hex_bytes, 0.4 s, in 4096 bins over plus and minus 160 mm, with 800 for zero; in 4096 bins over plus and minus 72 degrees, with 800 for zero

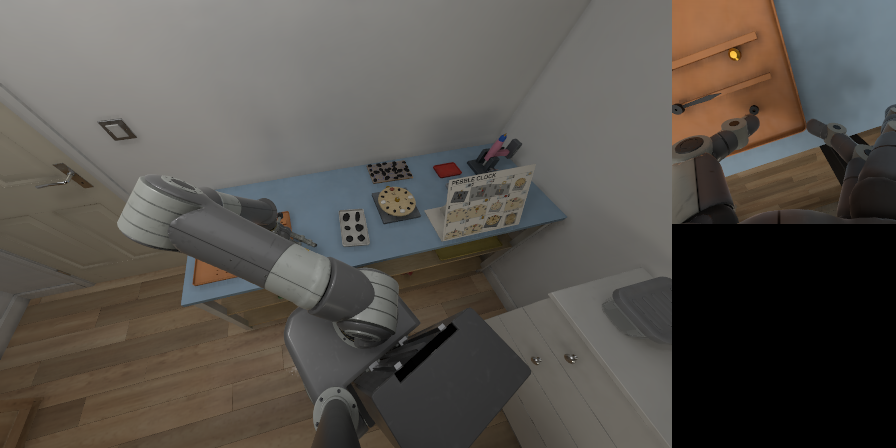R -219 884 443, 12 99 -2, 98 -12 -13, 61, tips 0 -44 170, 30 125 157, 0 40 169, -30 124 157. Base. Head -34 57. Camera 941, 0 83 55, 100 0 0

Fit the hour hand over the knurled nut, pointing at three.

7FD7397CF84A805800C888008617C480080080080075E7D8800800800800800800800800
